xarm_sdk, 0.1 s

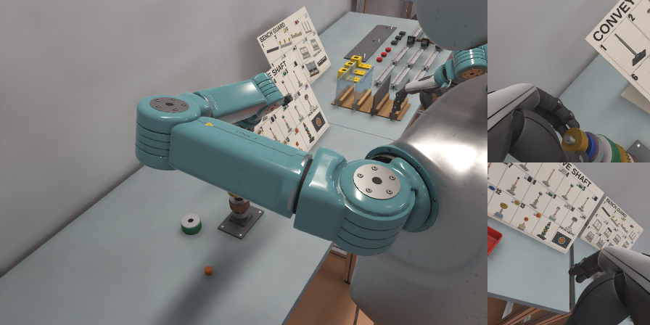R 404 -338 213, 0 0 -100, 100 0 0, 96, tips 15 -12 123, 21 106 124, 4 106 125. L 530 162 243, 0 0 -100, -95 -31 0, 26, tips 14 -26 124, 24 -67 125, 6 -67 125. Base. Camera -194 554 844, 69 -39 -61, -54 -84 -6
right.set_servo_cartesian([403.6, -338.4, 213.1, -180.0, 0.1, 90.0])
right.set_gripper_position(850)
right.move_thumb(15.0, -12.0, 123.1)
right.move_index(21.2, 105.6, 124.3)
right.move_middle(4.1, 106.3, 125.3)
left.set_servo_cartesian([529.9, 161.7, 242.8, -179.9, 0.1, -71.7])
left.set_gripper_position(227)
left.move_thumb(14.3, -26.1, 124.0)
left.move_index(23.9, -66.9, 124.9)
left.move_middle(6.3, -66.5, 124.9)
base.move(0.0, 0.0, 0.0)

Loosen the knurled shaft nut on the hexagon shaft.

right.set_servo_cartesian([403.9, -338.3, 212.6, -180.0, 0.0, 90.0])
left.set_servo_cartesian([531.0, 161.5, 243.6, -179.9, 0.1, -43.2])
left.set_gripper_position(92)
left.move_thumb(18.3, -54.1, 114.0)
left.move_index(22.0, -54.0, 120.9)
left.move_middle(6.2, -54.7, 119.9)
